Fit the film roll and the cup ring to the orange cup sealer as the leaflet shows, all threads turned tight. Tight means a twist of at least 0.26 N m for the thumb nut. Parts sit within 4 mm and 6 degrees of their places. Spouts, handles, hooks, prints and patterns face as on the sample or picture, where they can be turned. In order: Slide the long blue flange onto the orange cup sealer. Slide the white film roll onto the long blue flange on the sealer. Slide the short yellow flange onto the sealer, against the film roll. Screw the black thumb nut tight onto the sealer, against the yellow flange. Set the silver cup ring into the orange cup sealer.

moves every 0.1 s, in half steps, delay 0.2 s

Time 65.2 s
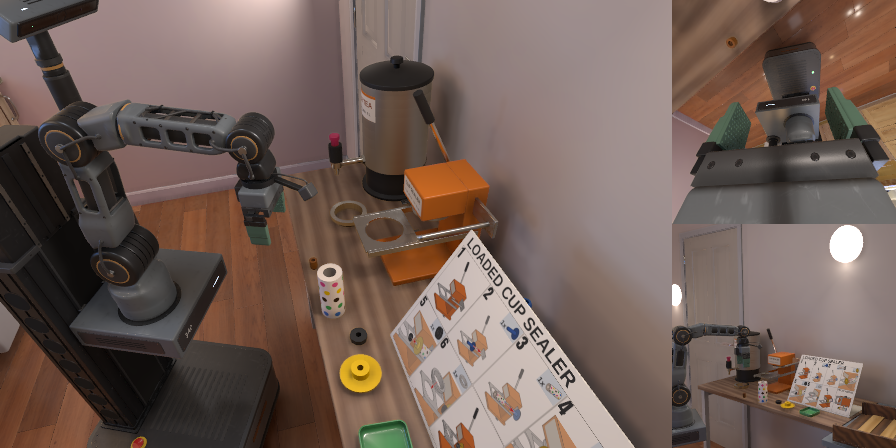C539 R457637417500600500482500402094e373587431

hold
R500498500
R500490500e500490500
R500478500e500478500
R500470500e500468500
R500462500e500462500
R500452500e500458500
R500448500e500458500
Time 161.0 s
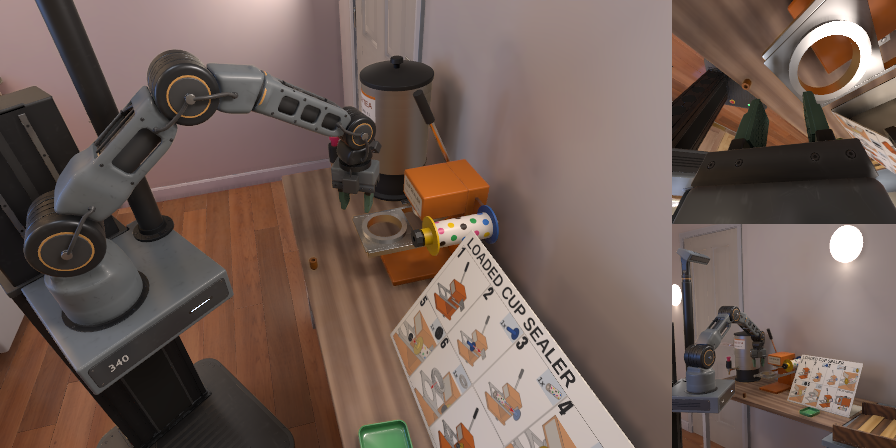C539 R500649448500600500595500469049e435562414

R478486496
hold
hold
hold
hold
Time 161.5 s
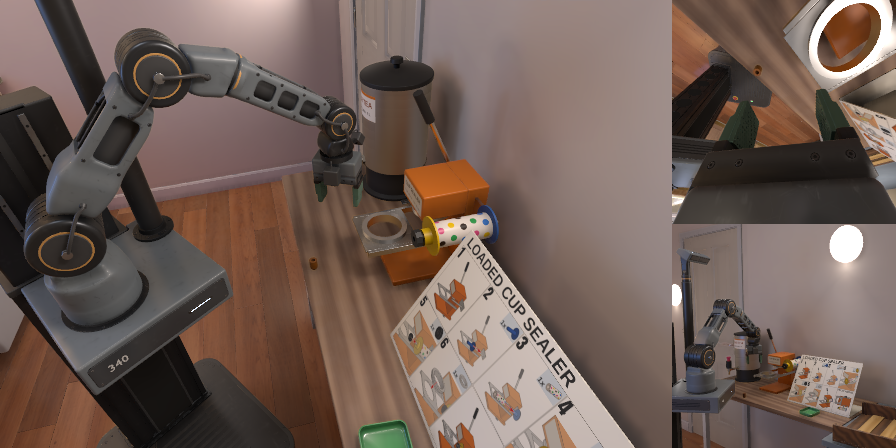C539 R493643446501600500595499469076e427552412

hold
hold
hold
hold
hold
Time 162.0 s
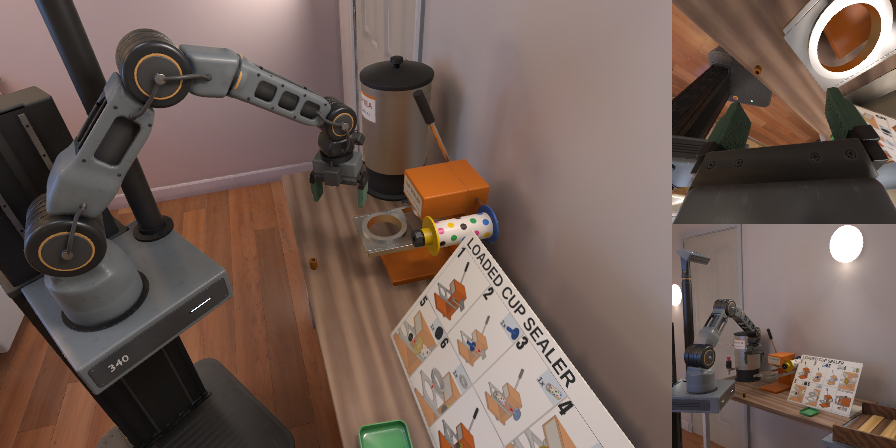C539 R493644446500600500595500469093e428552412

hold
hold
hold
hold
hold
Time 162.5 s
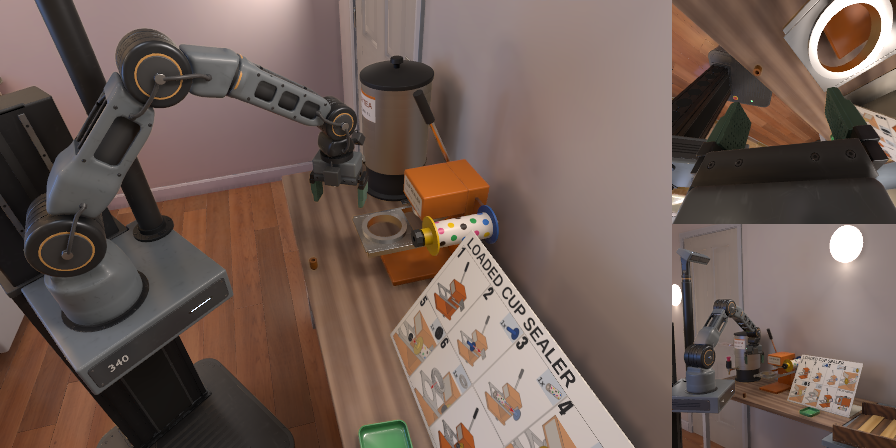C539 R493644446500600500595500469093e428552412

done
